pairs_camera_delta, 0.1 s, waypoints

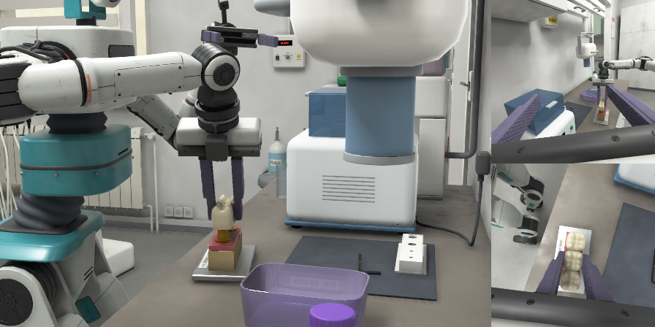R -34 80 1086, 5 86 51, 99 1 -10, 33. L 1 -290 1509, 28 23 -93, -96 -1 -29, 128. Base. Camera 1203, -1 -99 -17

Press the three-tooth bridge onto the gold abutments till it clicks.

R: position x=+0 y=+0 z=+0 rotation rx=+0.5 ry=+0.3 rz=+0.5 grip=-33 | L: position x=+0 y=+0 z=+0 | base forward=+0 left=+0 turn_left=+0.0
